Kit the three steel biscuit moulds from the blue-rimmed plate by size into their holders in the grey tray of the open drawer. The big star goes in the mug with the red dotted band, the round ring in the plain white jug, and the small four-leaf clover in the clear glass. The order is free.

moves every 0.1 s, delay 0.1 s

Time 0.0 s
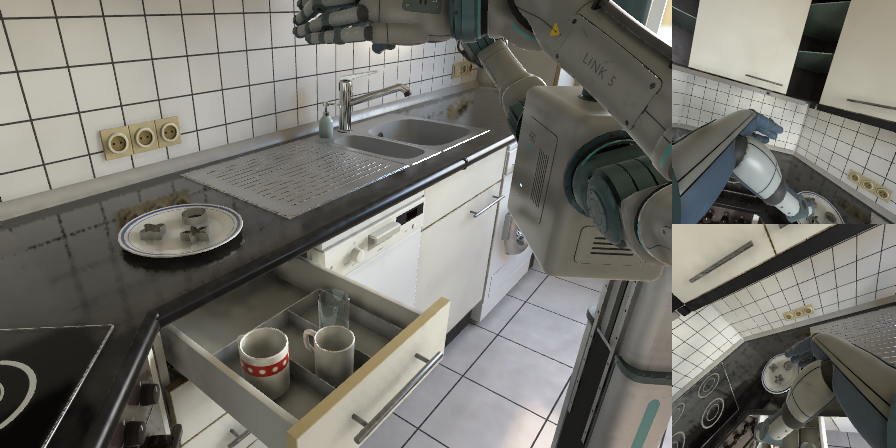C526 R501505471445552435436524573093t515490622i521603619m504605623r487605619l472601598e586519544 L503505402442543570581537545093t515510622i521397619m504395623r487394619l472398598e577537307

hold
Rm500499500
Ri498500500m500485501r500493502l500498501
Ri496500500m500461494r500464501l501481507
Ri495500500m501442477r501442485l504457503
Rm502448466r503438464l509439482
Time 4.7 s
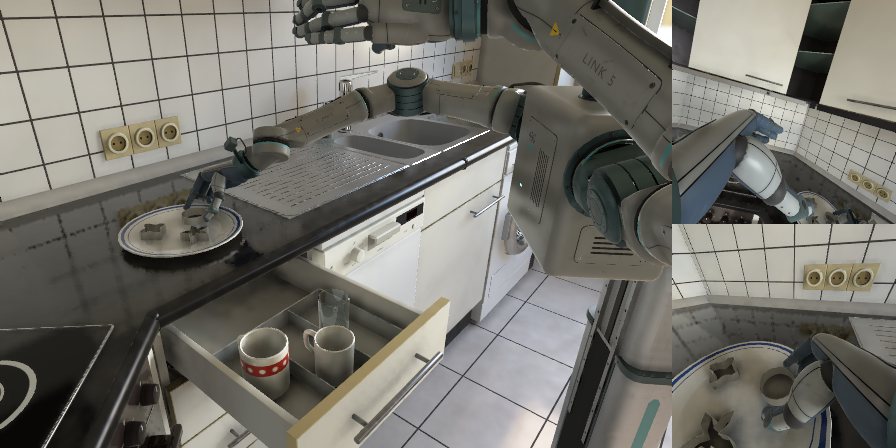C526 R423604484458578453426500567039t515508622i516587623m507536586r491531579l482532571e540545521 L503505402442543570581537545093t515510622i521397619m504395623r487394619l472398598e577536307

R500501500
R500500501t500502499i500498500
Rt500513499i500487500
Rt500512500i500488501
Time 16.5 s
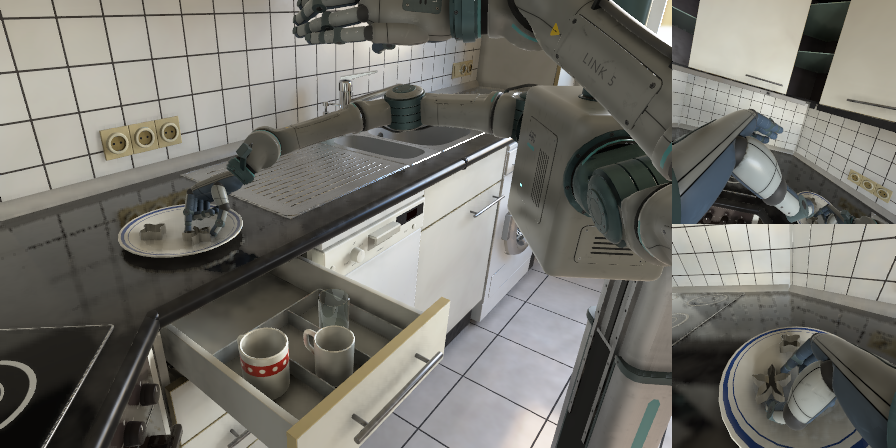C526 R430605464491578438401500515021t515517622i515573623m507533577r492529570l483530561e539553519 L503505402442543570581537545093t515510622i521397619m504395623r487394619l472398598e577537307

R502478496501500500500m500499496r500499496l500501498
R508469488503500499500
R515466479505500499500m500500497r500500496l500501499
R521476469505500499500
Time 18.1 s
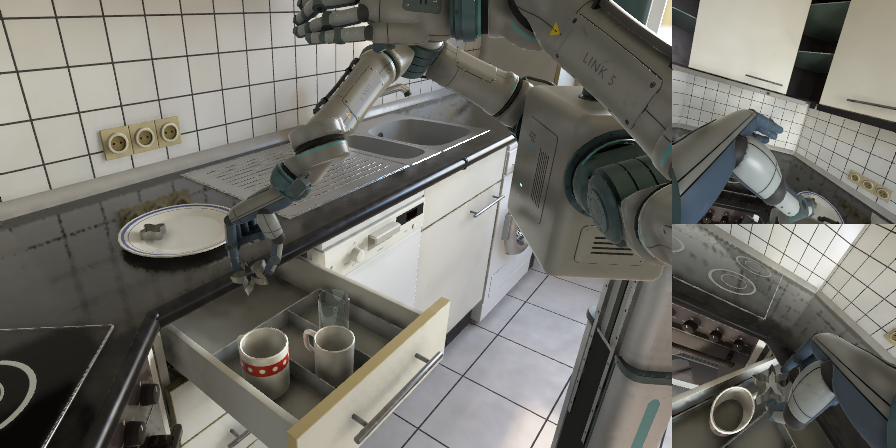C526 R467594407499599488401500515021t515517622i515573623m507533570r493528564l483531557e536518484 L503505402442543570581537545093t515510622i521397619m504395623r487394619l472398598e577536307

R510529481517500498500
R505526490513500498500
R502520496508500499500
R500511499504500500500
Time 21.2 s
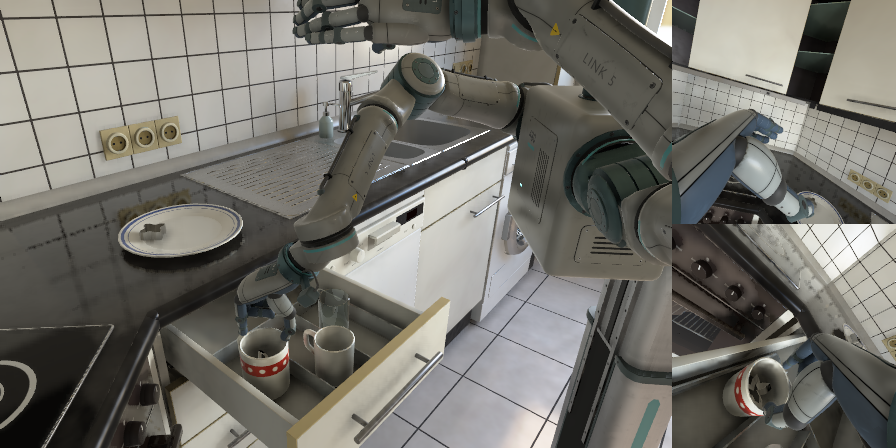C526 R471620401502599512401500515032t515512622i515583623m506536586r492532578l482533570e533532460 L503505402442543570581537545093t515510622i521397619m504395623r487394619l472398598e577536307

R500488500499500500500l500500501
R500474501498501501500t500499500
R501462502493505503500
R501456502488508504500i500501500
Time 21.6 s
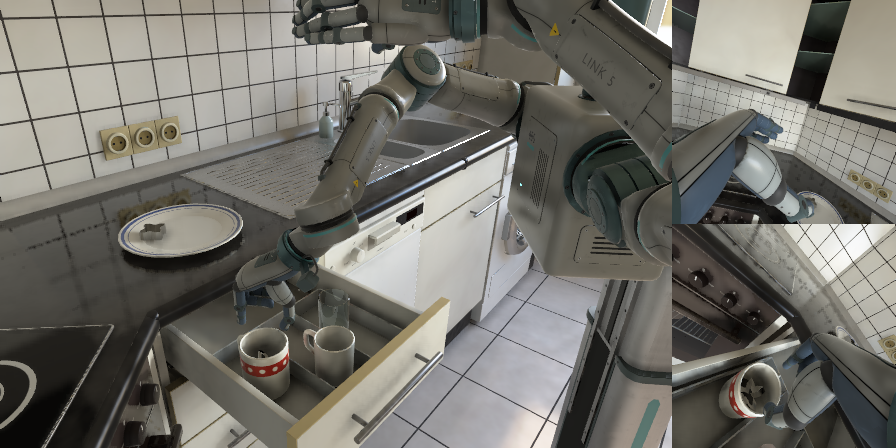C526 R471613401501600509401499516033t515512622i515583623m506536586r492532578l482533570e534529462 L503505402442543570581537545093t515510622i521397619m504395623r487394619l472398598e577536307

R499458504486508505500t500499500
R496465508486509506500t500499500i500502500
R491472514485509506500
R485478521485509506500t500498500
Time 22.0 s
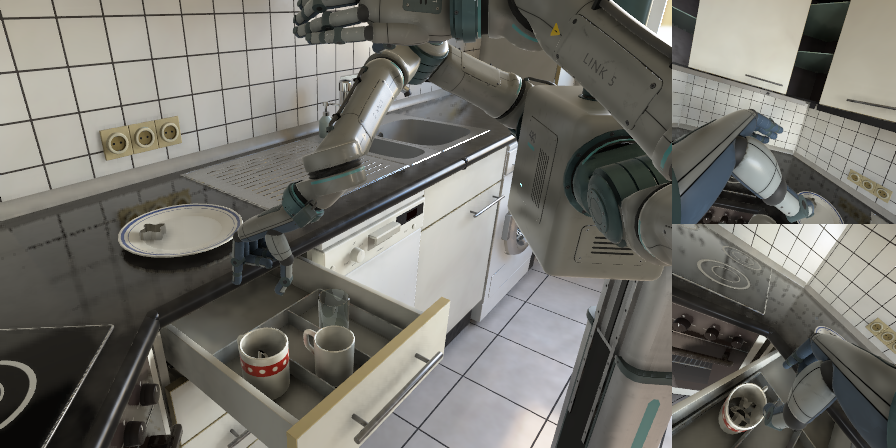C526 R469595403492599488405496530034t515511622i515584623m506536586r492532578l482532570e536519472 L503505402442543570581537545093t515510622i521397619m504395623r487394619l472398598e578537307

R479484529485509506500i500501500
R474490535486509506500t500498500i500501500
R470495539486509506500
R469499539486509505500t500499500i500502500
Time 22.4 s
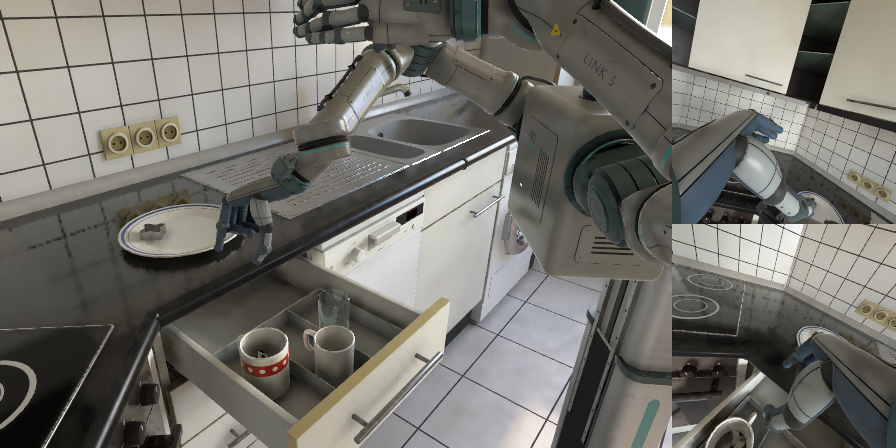C526 R459589416480593469410496544037t515509622i515585623m506536586r492532578l482532570e536518487 L503505402442543570581537545093t515510622i521397619m504395623r487394619l472398598e578537307

R468501539485509506500
R468501540486509506500
R468501541489510505500
R469501539492512505500
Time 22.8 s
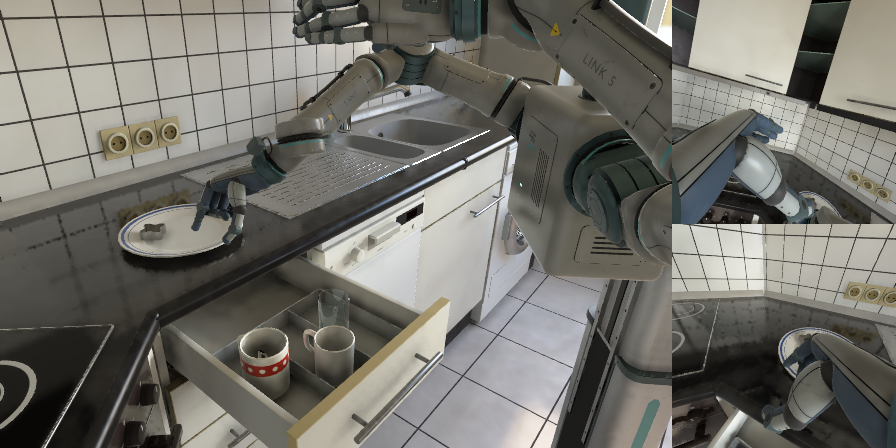C526 R444589433468583454418499557038t515509622i515587623m506536586r492532578l482532570e536524501 L503505402442543570581537545093t515510622i521397619m504395623r487394619l472398598e578537307

R468501538495513504500
R467500539497513503500
R467500539498512503500e495514499
R468503538498512503500
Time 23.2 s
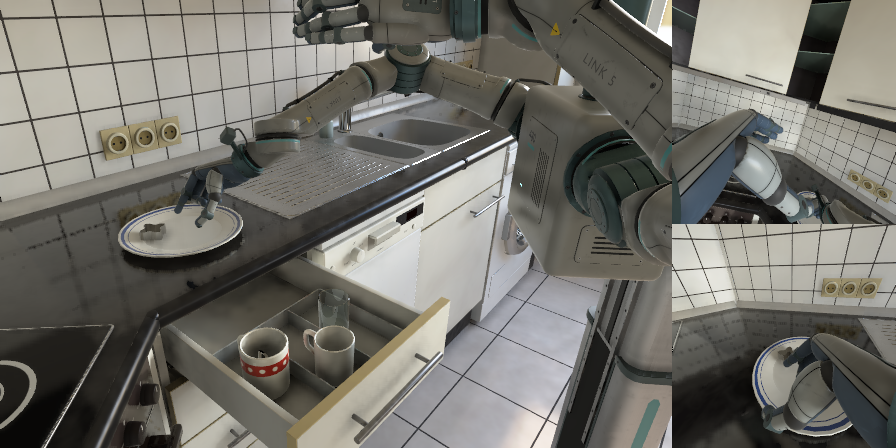C526 R430589450455577456430500571038t515509622i515587623m506536586r492532578l482532570e536529505 L503505402442543570581537545093t515510622i521397619m504395623r487394619l472398598e577536307

R470508535498513503500
R474512531498512503500
R481513523498510502500
R488511514499507502500
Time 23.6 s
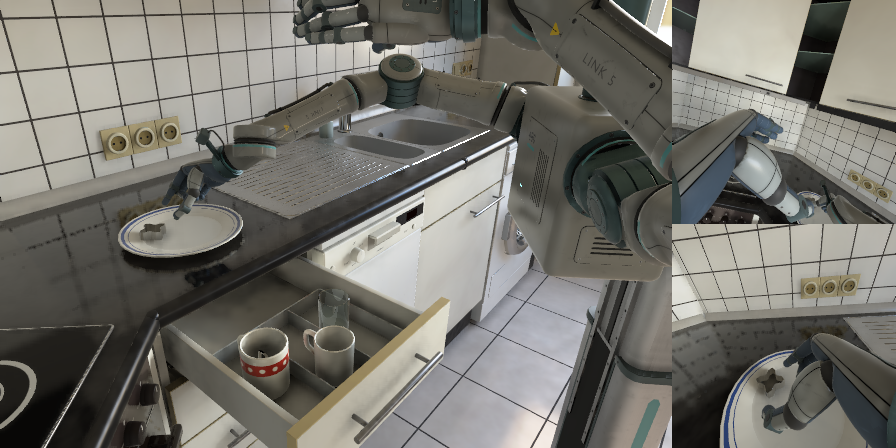C526 R417593465445574462443500582038t515509622i515587623m506536586r492532578l482532570e533536502 L503505402442543570581537545093t515510622i521397619m504395623r487394619l472398598e577537307

R494506506
hold
hold
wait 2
R494508497t500499500
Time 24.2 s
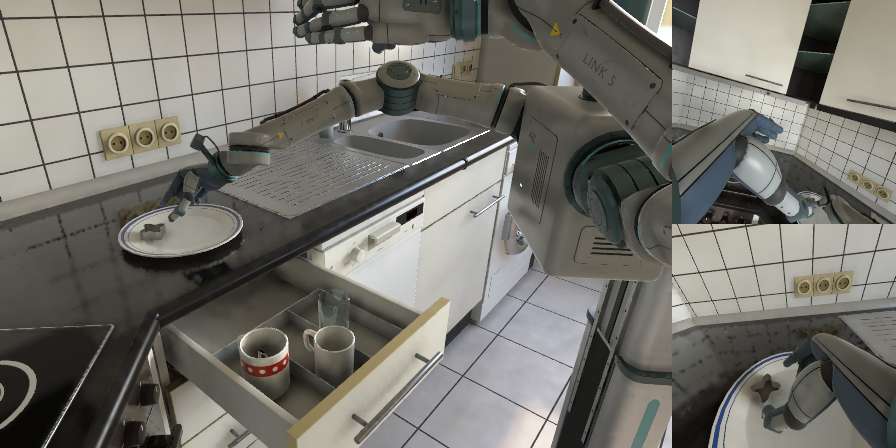C526 R415595468442573464447500585038t515509622i515587623m506536586r492532578l482532570e531539500 L503505402442543570581537545093t515510622i521397619m504395623r487394619l472398598e577537307

R488515495499500500500
R487517493
R488515494
R491513495
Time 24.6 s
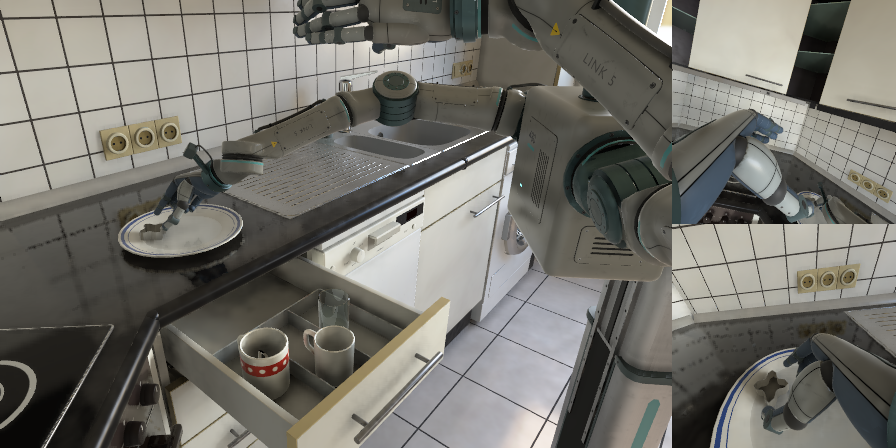C526 R411600466442573464447501585039t515508622i515587623m506536586r492532578l482532570e530545494 L503505402442543570581537545093t515510622i521397619m504395623r487394619l472398598e577537307

R493511496
R496507498
hold
hold
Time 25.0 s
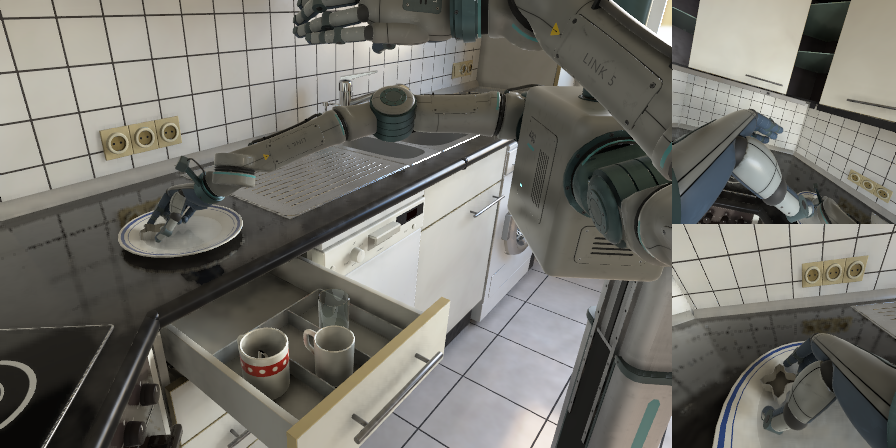C526 R408605464442573464447500585039t515507622i515587623m506536586r492532578l482532570e528550488 L503505402442543570581537545093t515510622i521397619m504395623r487394619l472398598e577537307

R500499500t500506500i500493500
Rt500512500i500487500
hold
Ri500486500
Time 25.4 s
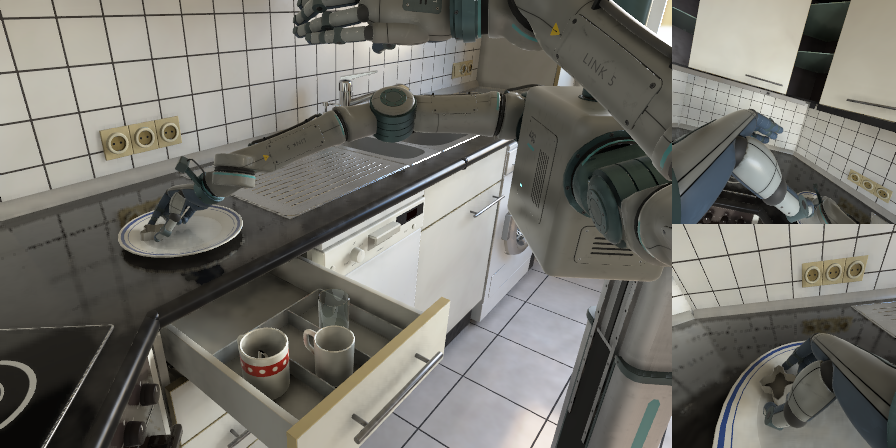C526 R408605464442573464447500585027t515515622i515578623m506536586r492532578l482532570e528550488 L503505402442543570581537545093t515510622i521397619m504395623r487394619l472398598e577537307

Ri500489500
Rt500503500i500490500
Rt500496500i500499500
Rt500503499i500496499m500499498r500499497l501499498
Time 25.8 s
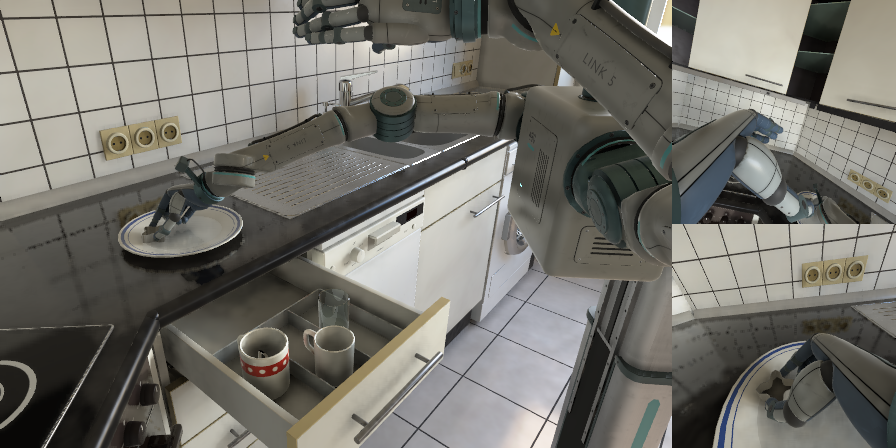C526 R408605464442573464447500585019t515518622i515568623m506536586r492532578l482532570e528550488 L503505402442543570581537545093t515510622i521397619m504395623r487394619l472398598e577537307

Rt500509498i501493499m500498496r500499496l501499496
Rt501508498i502490498m500498496l502499496
Rt501511498i502486498m500498496r500499496l502499496
Rm500498496r500499496l501499496
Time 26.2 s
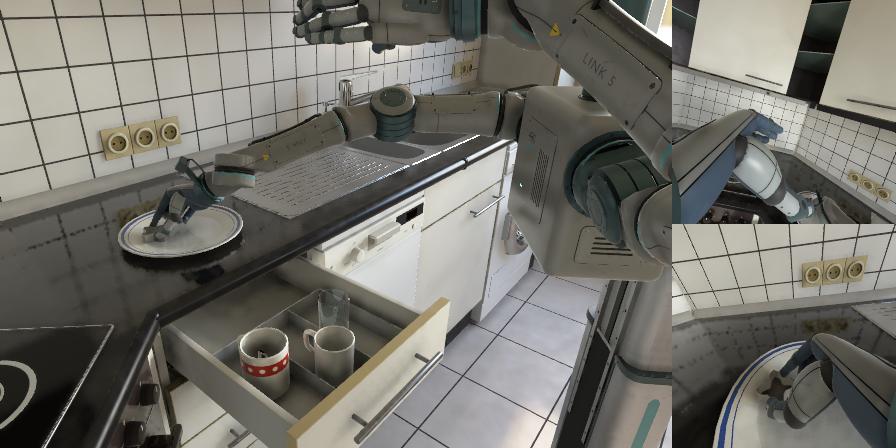C526 R408605464442573464447500585017t515518622i516567623m506534583r492531575l483531566e528550488 L503505402442543570581537545093t515510622i521397619m504395623r487394619l472398598e577537307

Rt501511498m500499496r500499496l501499496
Rt501512498m500499496r500499496l501499496
Ri501490498m500499496r500499496l501500496
R500498500m500499496r500499496
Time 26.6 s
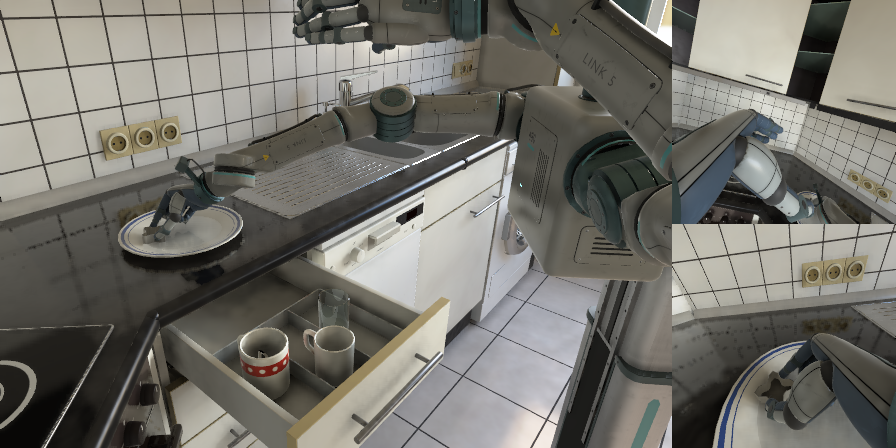C526 R408605464442573464447500585017t515517622i516564623m507533578r492529571l484530561e528550488 L503505402442543570581537545093t515510622i521397619m504395623r487394619l472398598e577537307

R501489500500499500500m500499496r500499496
R505478499501498499500m500499496r500499496l500500498
R515470497502495498500
R526468493503492497500m500500497r500500496l500501499
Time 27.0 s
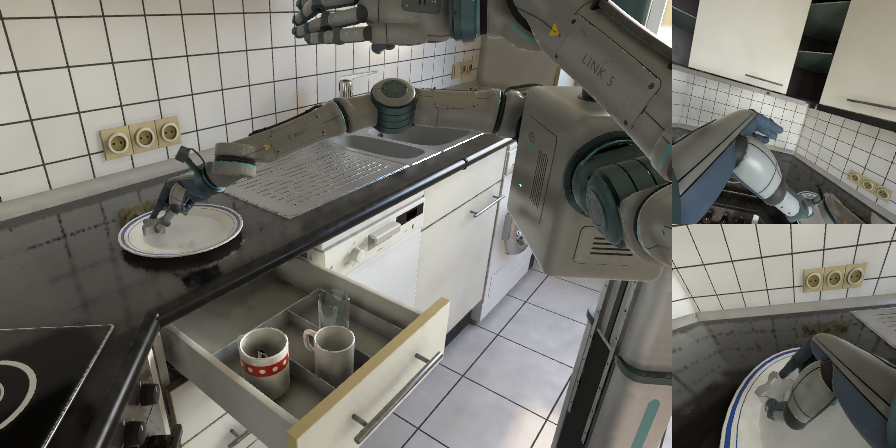C526 R409599463444574463445500584016t515517622i515564623m507532573r492528567l484530558e529547491 L503505402442543570581537545093t515510622i521397619m504395623r487394619l472398598e577537307

R537477491503491497500
R546489488502492497500
R550498487502493497500t502513498m500501498r499501498e518479532
R550501486503493496500
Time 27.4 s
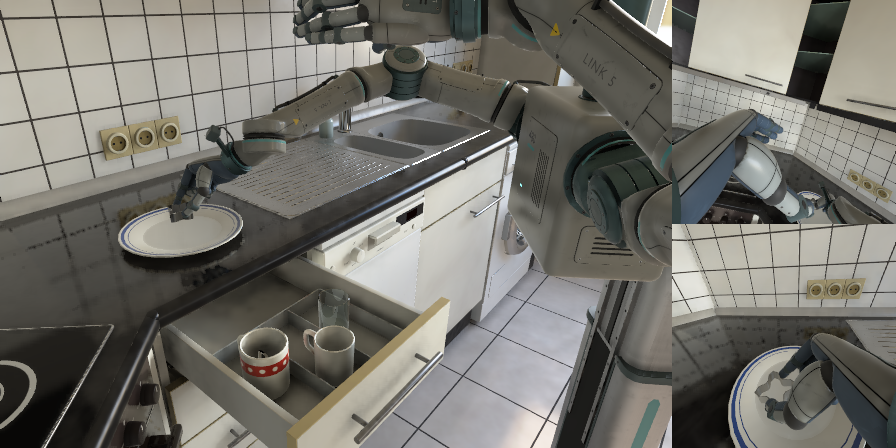C526 R426590459451577460436499577016t515517622i515564623m507532571r492528565l483531557e535532505 L503505402442543570581537545093t515510622i521397619m504395623r487394619l472398598e577537307

R551502486504493494500
R551502485507494493500
R551501484510495491500
R550501485512496489500
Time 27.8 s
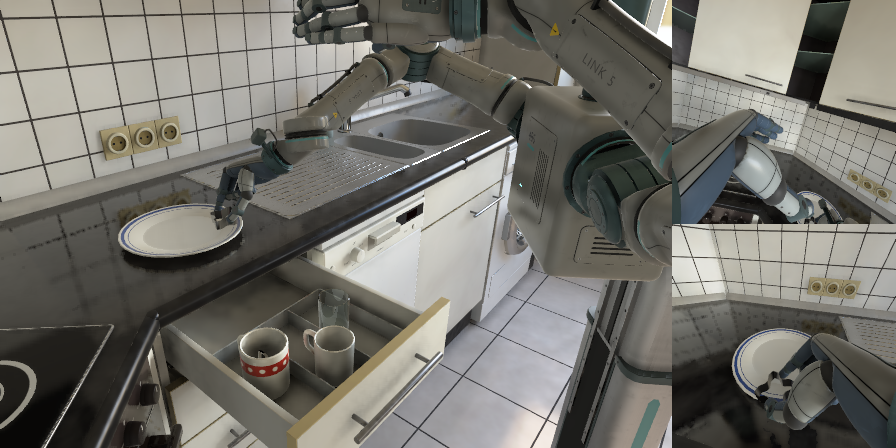C526 R449590453461584462429498570017t516517622i515564623m507533570r492529564l483531557e541524513 L503505402442543570581537545093t515510622i521397619m504395623r487394619l472398598e577537307

R549501485512497488500
R549502484513497488500
R550502484513497489500
R549503484513497489500e504482481
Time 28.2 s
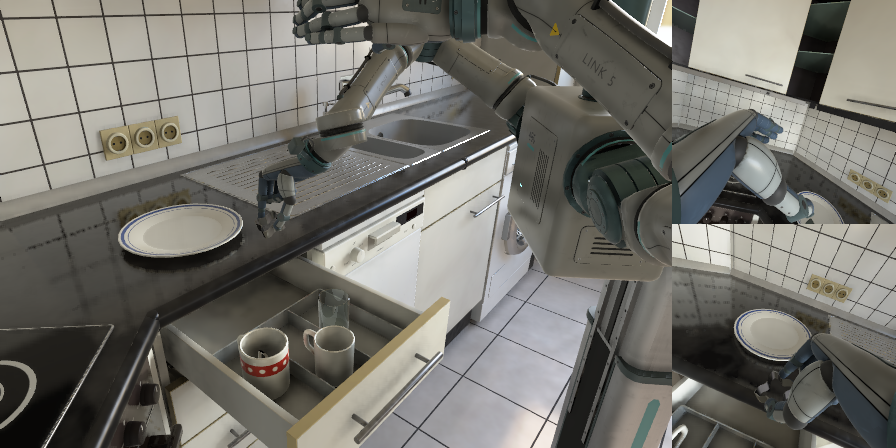C526 R471591447476594477425498566017t516517622i515564623m507533570r492529564l483531557e545513509 L503505402442543570581537545093t515510622i521397619m504395623r487394619l472398598e577537307

R547508485514497488500e500486477
R542514486514497487500
R535522487514497487500
R528530489514497487500
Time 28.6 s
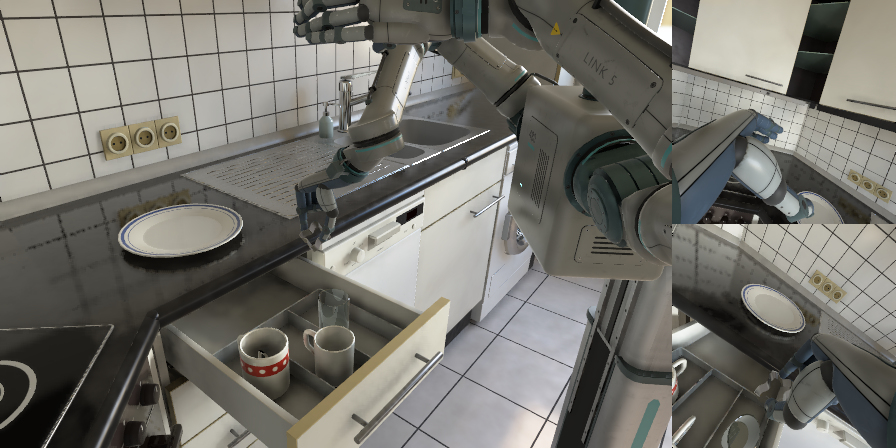C526 R491595441494600496422498562017t516517622i515564623m507533570r492529564l483531557e546506499 L503505402442543570581537545093t515510622i521397619m504395623r487394619l472398598e577536307

R517536492513497488500
R509538494512497490500
R504532497509498492500
R501522499505498495500
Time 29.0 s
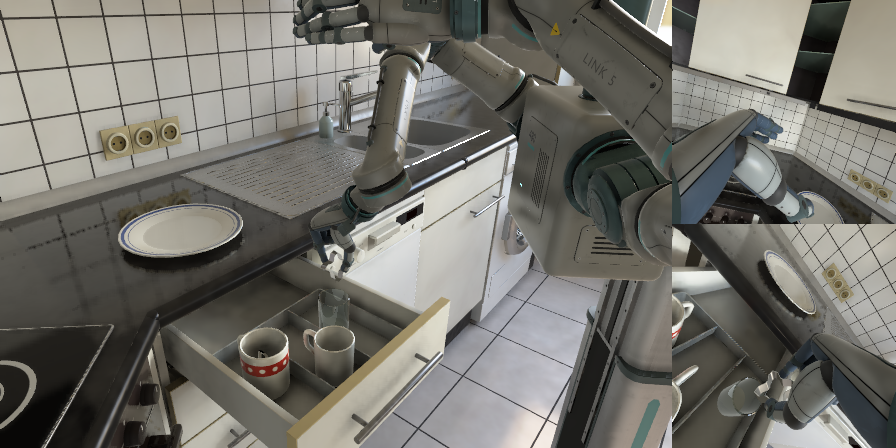C526 R499610439510598515419499558017t516517622i515564623m507533570r492529564l483531557e540511485 L503505402442543570581537545093t515510622i521397619m504395623r487394619l472398598e577536307

R500511500502499498500
R500503500
R500500500500500500500
hold
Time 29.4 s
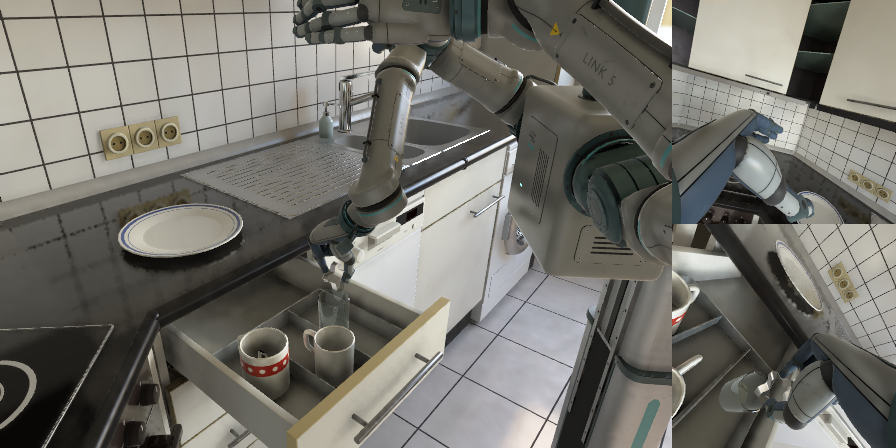C526 R499614439513597518418500557017t516517622i515564623m507533570r492529564l483531557e538514480 L503505402442543570581537545093t515510622i521397619m504395623r487394619l472398598e577536307

R500501500
R500507500
R499513500500500499500
R498516500
R499516500
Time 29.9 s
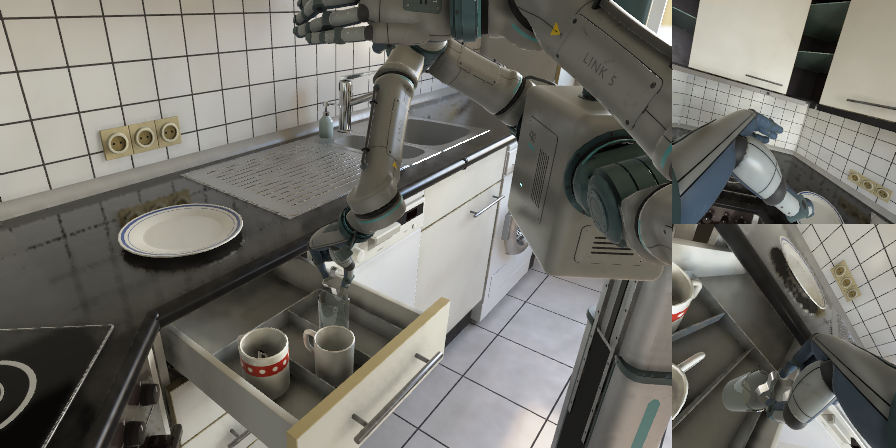C526 R498618439513597518418500557017t516517622i515564623m507533570r492529564l483531557e537516480 L503505402442543570581537545093t515510622i521397619m504395623r487394619l472398598e577537307

R500514500
R501511500t501510499i501493499
R500507500t500503500i500498500r500500499
Rt500499500i500501500r500500501l500500501
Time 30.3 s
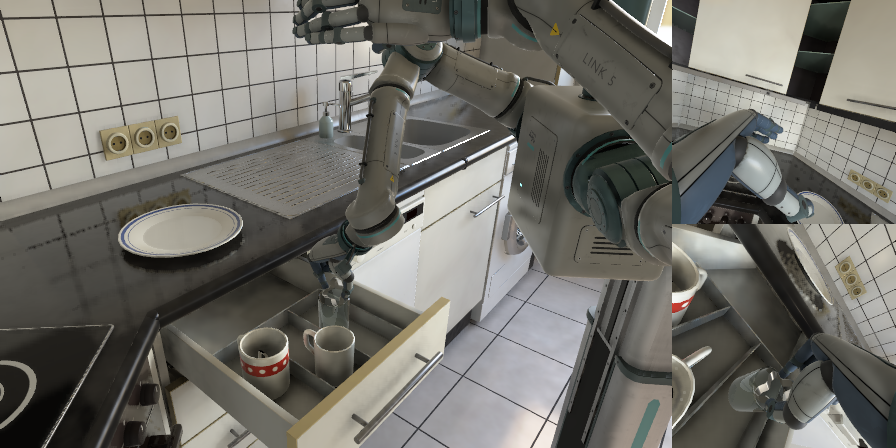C526 R498624439514597518418501557017t516516622i515564623m507533570r492529564l483531557e535520478 L503505402442543570581537545093t515510622i521397619m504395623r487394619l472398598e577536307

Rt500497499i499503500r499500500l499500500
Rt500495499i499505500r500500499l500500499
Rt500489500i500519500m500500506r500500504l500499505
Rt500495500i500516500m500501506r500499506l501499507
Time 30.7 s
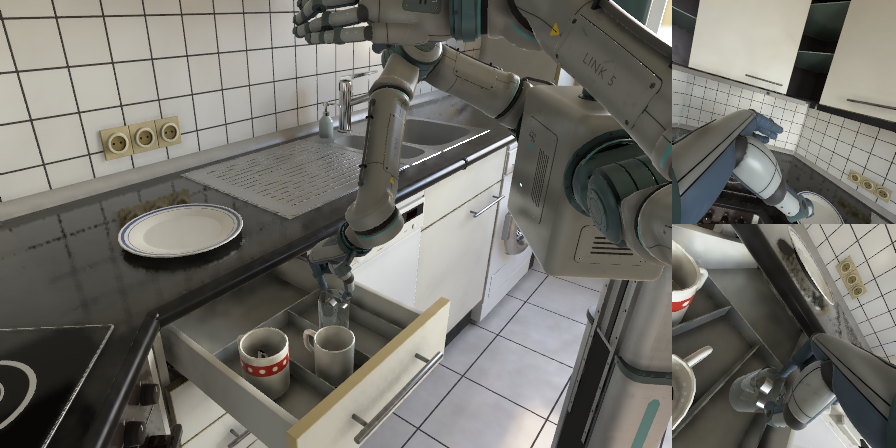C526 R498624439513597518418500557023t516512621i515568623m507533570r492529565l482531556e535520478 L503505402442543570581537545093t515510622i521397619m504395623r487394619l472398598e577536307

Rt499502501m500502508r500502509l500500507
Rt500506500m500501505r500502507l500500506
Rm500503510l500502508
Rt500502500r499501504
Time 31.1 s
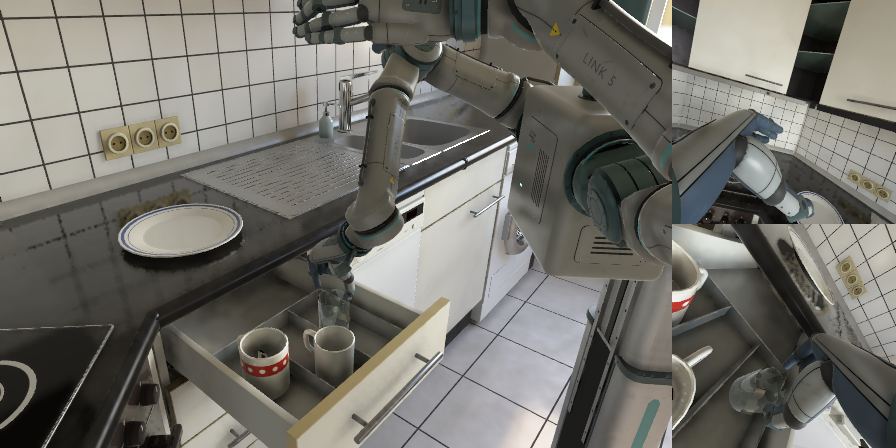C526 R498624439513597518418501557032t515511622i515583623m507534579r492530574l482530565e535520478 L503505402442543570581537545093t515510622i521397619m504395623r487394619l472398598e577537307

Ri500499500l500502504
Rm499501503
Rl500501501
hold
R500498500l500500501
R500487500
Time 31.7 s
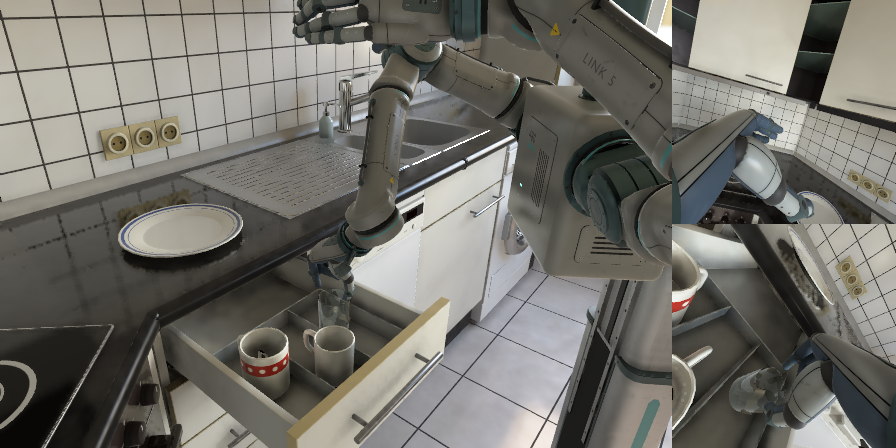C526 R498624439513597518418501557032t515513622i515582623m506536587r491531578l482532570e535520478 L503505402442543570581537545093t515510622i521397619m504395623r487394619l472398598e577537307

R500473500t500498500i500502500
R501459500
R502451501t500497500i500503500
R501448505i500502500
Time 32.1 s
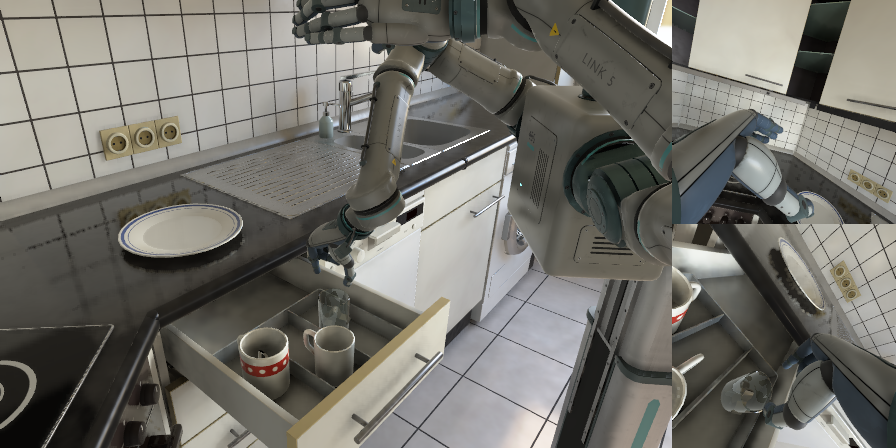C526 R498613439513597518418500557034t515512622i515584623m506536587r491531578l482532570e538513481 L503505402442543570581537545093t515510622i521397619m504395623r487394619l472398598e577537307

R501449512t500496500i500503500
R501455525501501500500
R501463537t500497500i500503500
R502473546t500498500
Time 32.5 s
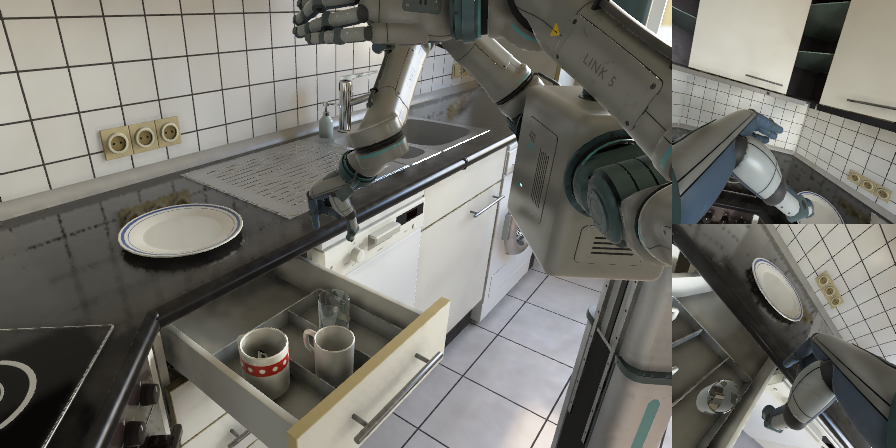C526 R498592445513597518418500557039t515508622i515587623m506536587r491531578l482532570e548501490 L503505402442543570581537545093t515510622i521397619m504395623r487394619l472398598e578537307

R502480550t500497500i500503500
R501484552
R501486552t500497500i500503500
R501487552
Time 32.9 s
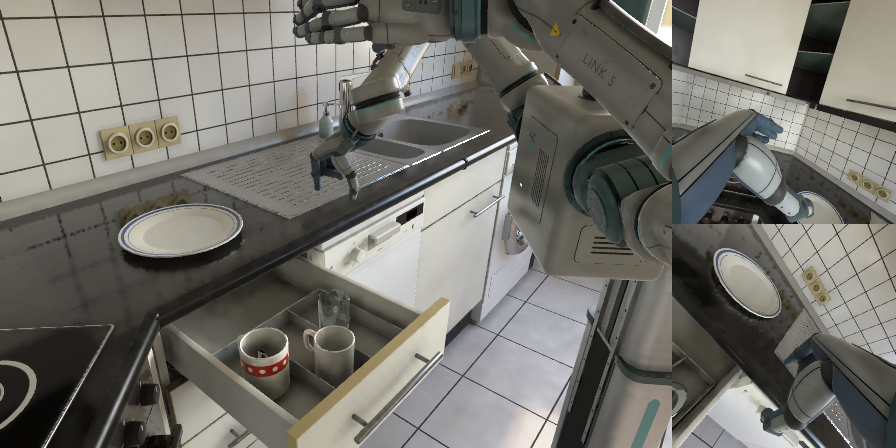C526 R499582466513597518418500558043t515505622i516590622m506537587r491531578l482532570e560497507 L503505402442543570581537545093t515510622i521397619m504395623r487394619l472398598e578537307

R502488547
R501490536
R501494524
R500497512
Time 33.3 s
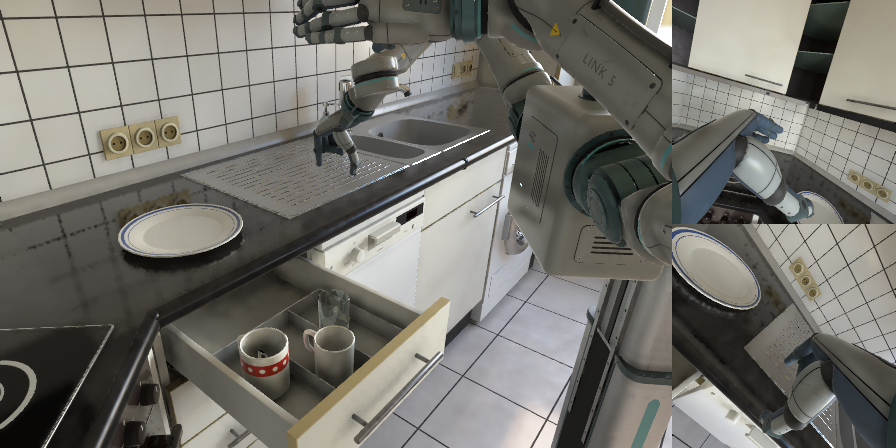C526 R499577486513598518418500557046t515503622i516591622m506537587r491531578l482532570e572498521 L503505402442543570581537545093t515510622i521397619m504395623r487394619l472398598e578537307

hold
hold
hold
hold
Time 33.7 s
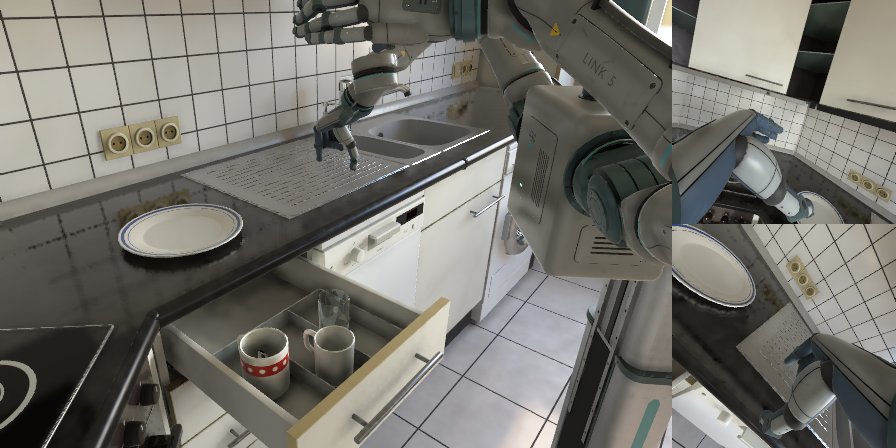C526 R499576489513597519418500557046t515503622i516591622m506537587r491531578l482532570e574498523 L503505402442543570581537545093t515510622i521397619m504395623r487394619l472398598e577537307

hold
hold
hold
hold
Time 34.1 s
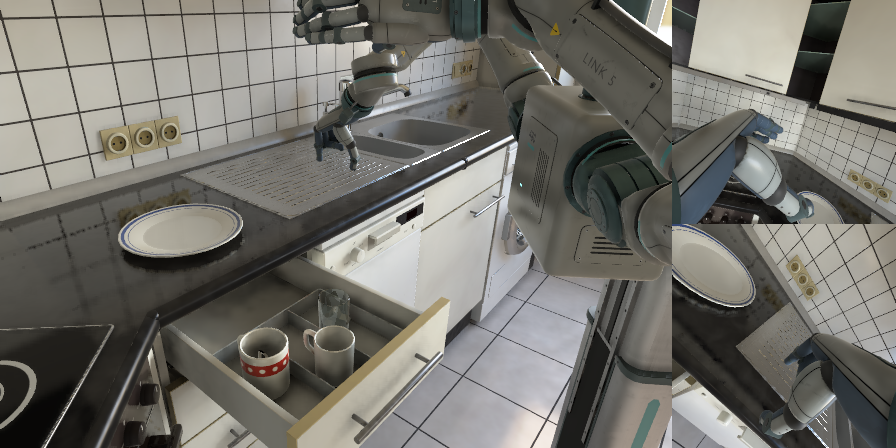C526 R499576489513597519418500557046t515503622i516591622m506537587r491531578l482532570e574498523 L503505402442543570581537545093t515510622i521397619m504395623r487394619l472398598e577536307

hold
hold
hold
hold
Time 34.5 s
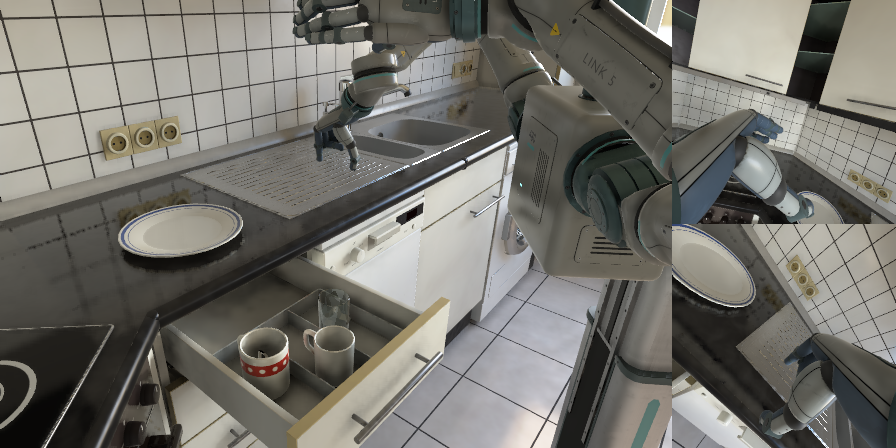C526 R499576489513597519418500557046t515503622i516591622m506537587r491531578l482532570e574498523 L503505402442543570581537545093t515510622i521397619m504395623r487394619l472398598e577536307

done
